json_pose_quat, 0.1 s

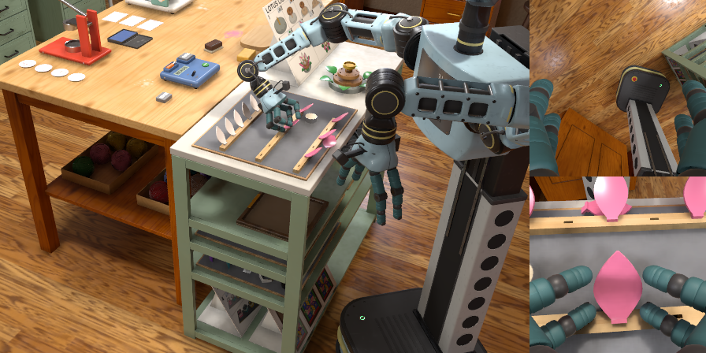R 350 -378 895, -54 53 -65, 69 73 2, 38, tips 19 -27 112, 19 27 111, -19 27 111, -19 -27 111. L 431 349 1190, 0 0 -100, 24 -97 0, 112, tips 19 66 131, 19 -66 131, -19 -66 131, -19 66 131. Base. Camera 876 1212 1918, -22 -78 -59, -97 25 3
{"right": {"position": [0.350, -0.378, 0.895], "rotation": [0.382, -0.330, -0.847, -0.164], "gripper": 0.038, "thumb": [0.019, -0.027, 0.112], "index": [0.019, 0.027, 0.111], "middle": [-0.019, 0.027, 0.111], "ring": [-0.019, -0.027, 0.111]}, "left": {"position": [0.431, 0.349, 1.190], "rotation": [0.002, 0.992, 0.123, 0.000], "gripper": 0.112, "thumb": [0.019, 0.066, 0.131], "index": [0.019, -0.066, 0.131], "middle": [-0.019, -0.066, 0.131], "ring": [-0.019, 0.066, 0.131]}, "base": [0.000, 0.000, 0.000]}

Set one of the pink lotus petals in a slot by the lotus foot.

{"right": {"position": [0.353, -0.382, 0.899], "index": [0.019, 0.028, 0.112], "middle": [-0.019, 0.028, 0.112], "ring": [-0.019, -0.028, 0.112]}, "left": {"position": [0.431, 0.348, 1.190]}}
